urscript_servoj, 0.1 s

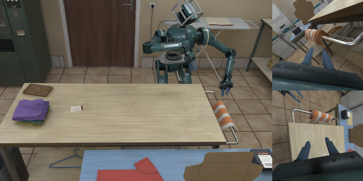R joints 101 37 -85 119 66 -78 -9, 490 -61 1043, 63 21 -75, 76 0 65, 50. L joints 34 57 -58 96 -4 -2 20, 577 223 819, 81 -52 -27, -54 -49 -68, 30. Torso joints 334. Base. Camera 2019 -905 2050, -78 19 -59, 22 98 3
servoj([1.7696, 0.6411, -1.4812, 2.0752, 1.1496, -1.3636, -0.1606]) # right
rq_move(138) # right
servoj([0.5858, 0.9884, -1.0157, 1.6668, -0.0770, -0.0359, 0.3411]) # left
rq_move(185) # left
set_torso([0.334])
set_base([0.000, 0.000, 0.0000])

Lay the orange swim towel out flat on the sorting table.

servoj([1.7696, 0.6413, -1.4814, 2.0760, 1.1487, -1.3639, -0.1598]) # right
servoj([0.4415, 0.8652, -0.8429, 1.5503, -0.1345, 0.0597, 0.2966]) # left
set_base([0.000, 0.000, 0.0001])
